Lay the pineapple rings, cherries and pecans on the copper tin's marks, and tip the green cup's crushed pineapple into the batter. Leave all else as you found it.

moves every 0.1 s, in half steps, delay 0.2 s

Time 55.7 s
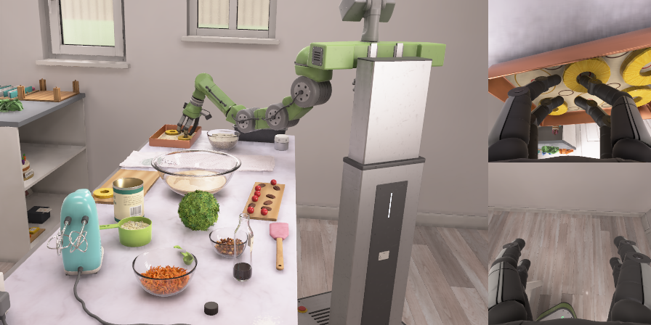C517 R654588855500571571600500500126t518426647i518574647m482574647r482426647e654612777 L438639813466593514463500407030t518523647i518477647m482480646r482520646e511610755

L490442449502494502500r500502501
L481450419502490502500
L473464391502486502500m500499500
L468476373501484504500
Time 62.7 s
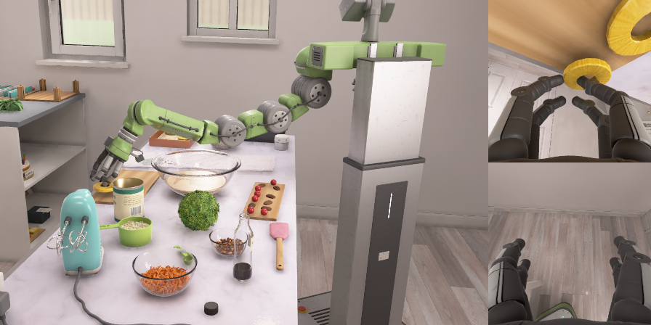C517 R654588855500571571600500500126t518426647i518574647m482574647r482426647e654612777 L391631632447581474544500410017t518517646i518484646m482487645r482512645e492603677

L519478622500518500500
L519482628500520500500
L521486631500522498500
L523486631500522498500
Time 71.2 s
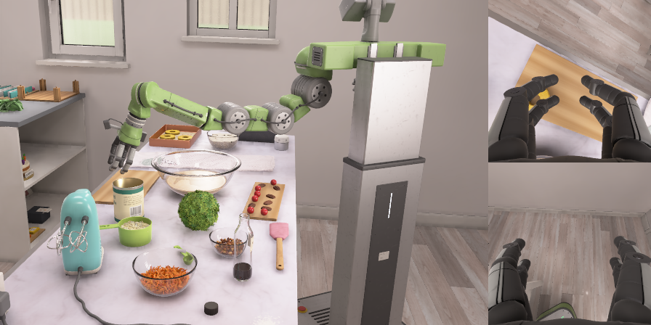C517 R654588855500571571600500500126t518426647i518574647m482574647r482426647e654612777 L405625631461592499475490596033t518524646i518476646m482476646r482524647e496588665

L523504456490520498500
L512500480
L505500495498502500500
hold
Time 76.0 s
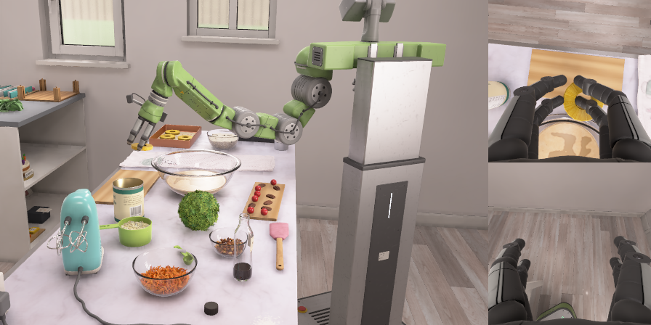C517 R654588855500571571600500500126t518426647i518574647m482574647r482426647e654612777 L418607654455589497502504600009t518513646i518488645m482484646r482516646e505598681

L526516646501516504500
L527518644501516504500
L527518644504518503500
L527518644504518501500
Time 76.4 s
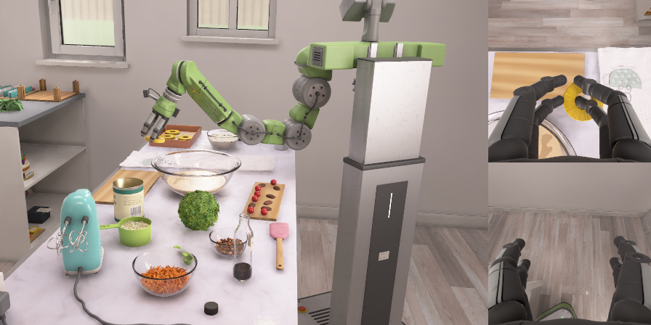C517 R654588855500571571600500500126t518426647i518574647m482574647r482426647e654612777 L424610684450587502512505599009t518513646i518488645m482484646r482516646e512608696

L527516644504520501500
L527516642502520500500
L525516642502520498500
L525516642503520496500
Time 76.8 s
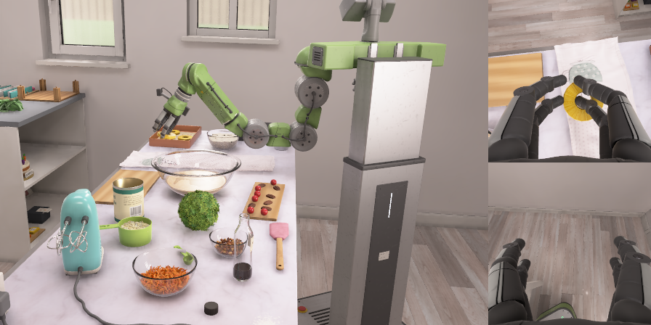C517 R654588855500571571600500500126t518426647i518574647m482574647r482426647e654612777 L429614715449586510525504597009t518513646i518488645m482484646r482516646e517613708

L525516644503520496500
L525516642503520496500
L525516642501520494500
L525514642501518494500
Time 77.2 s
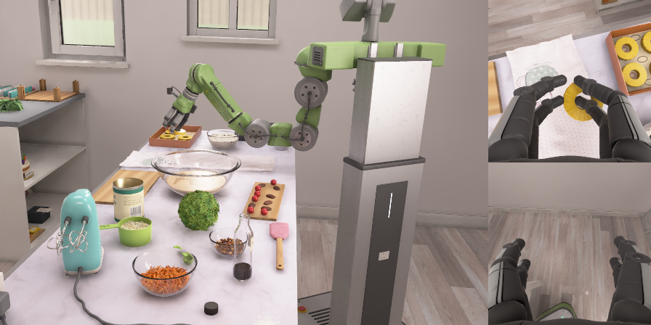C517 R654588855500571571600500500126t518426647i518574647m482574647r482426647e654612777 L434618745453587517538503592009t518513646i518488645m482484646r482516646e519614719

L525516642500516492500
L525516642500516492500
L525514642500516492500
L523514641497514493500
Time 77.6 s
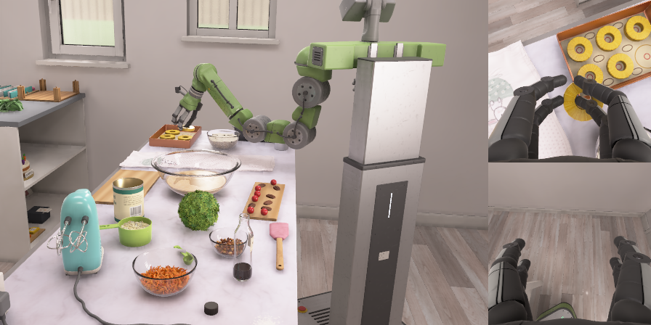C517 R654588855500571571600500500126t518426647i518574647m482574647r482426647e654612777 L440622776460589521549501587009t518513646i518488645m482484646r482516646e518611733

L522514635497512493500
L521512622497510493500
L517506589499508496500
L511502557500506498500
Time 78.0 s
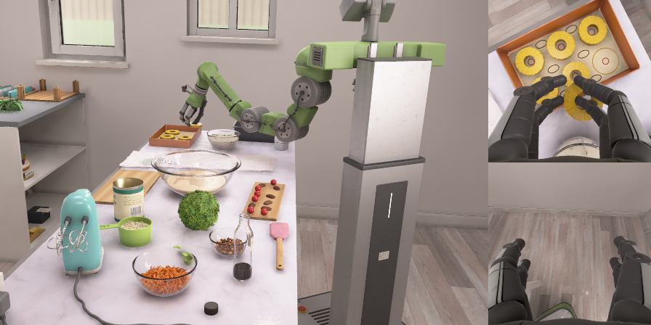C517 R654588855500571571600500500126t518426647i518574647m482574647r482426647e654612777 L445625805468592522558501582009t518513646i518488645m482484646r482516646e515604749

L505500525
hold
hold
hold
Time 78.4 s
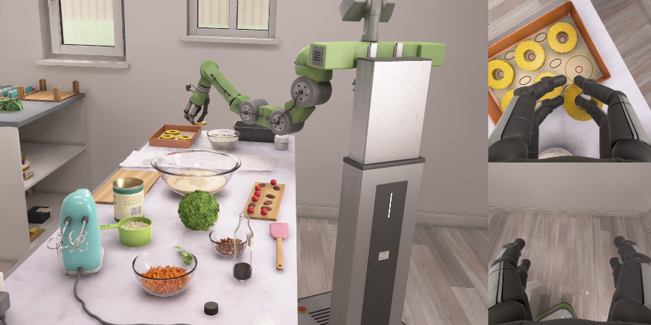C517 R654588855500571571600500500126t518426647i518574647m482574647r482426647e654612777 L447626816470593522560500580009t518513646i518488645m482484646r482516646e515601753

hold
hold
hold
L501498496
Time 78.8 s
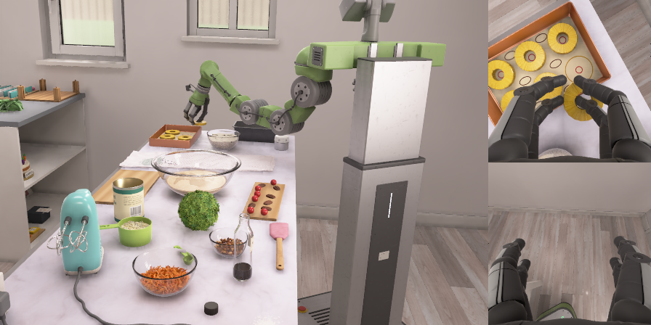C517 R654588855500571571600500500126t518426647i518574647m482574647r482426647e654612777 L447626816470593523560500580009t518513646i518488645m482484646r482516646e515601753

hold
L500498498
hold
hold
hold
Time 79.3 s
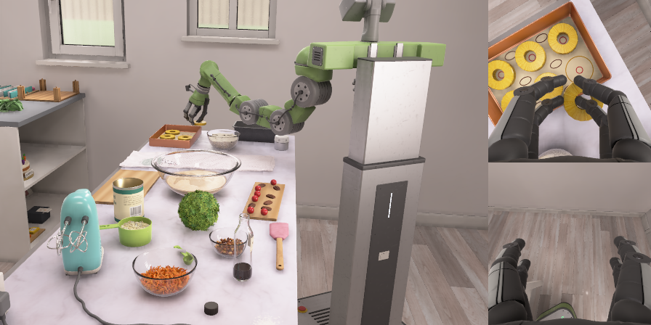C517 R654588855500571571600500500126t518426647i518574647m482574647r482426647e654612777 L446626816470593523560500580009t518513646i518488645m482484646r482516646e515601753

hold
L493498503
L484500511
L469506520
L460512529
L459522531
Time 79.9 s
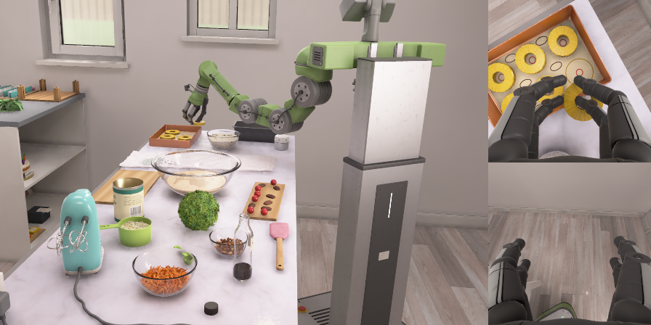C517 R654588855500571571600500500126t518426647i518574647m482574647r482426647e654612777 L444627818470593522560500580009t518513646i518488645m482484646r482516646e512598755

L464530526
L479540514
L491542506
L498538502
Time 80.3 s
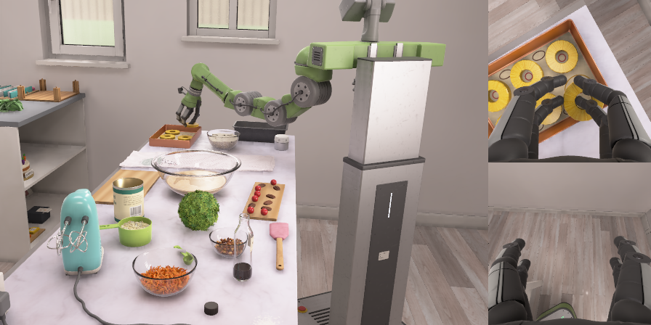C517 R654588855500571571600500500126t518426647i518574647m482574647r482426647e654612777 L436632824471593522560500580009t518513646i518488645m482484646r482516646e508593758

L500528498
L502520498
L502510498
L502500498
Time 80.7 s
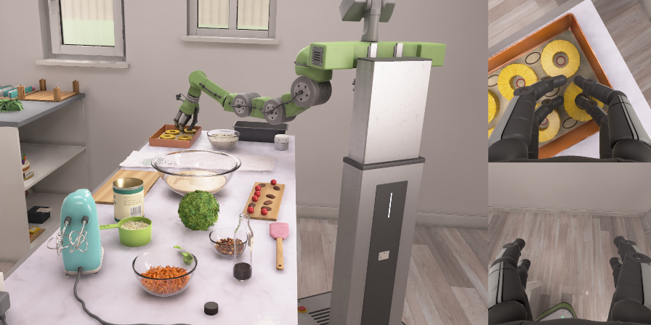C517 R654588855500571571600500500126t518426647i518574647m482574647r482426647e654612777 L435640825470593522560500580009t518513646i518488645m482484646r482516646e508597758

hold
hold
hold
L502498498
